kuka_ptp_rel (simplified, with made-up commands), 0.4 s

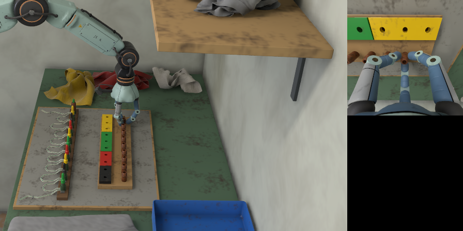R joints -11 59 62 -2 53 -48, 631 122 853, 1 0 -100, 51 86 0, 16, tips 0 -18 147, 14 7 146, -13 7 147. Torso joints 306. Base. Camera 556 -1575 1861, 13 86 -50, 99 -10 8

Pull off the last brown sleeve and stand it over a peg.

PTP_REL {A1 -0.02, A2 -1.83, A3 0.53, A4 0.03, A5 1.29, A6 -0.02}
GRIP(24.2)
SET_thumb({thumb_x 0.0, thumb_y -1.4, thumb_z 0.0})
SET_index({index_x 2.9, index_y 2.2, index_z 0.3})
SET_middle({middle_x -3.1, middle_y 2.8, middle_z 0.0})
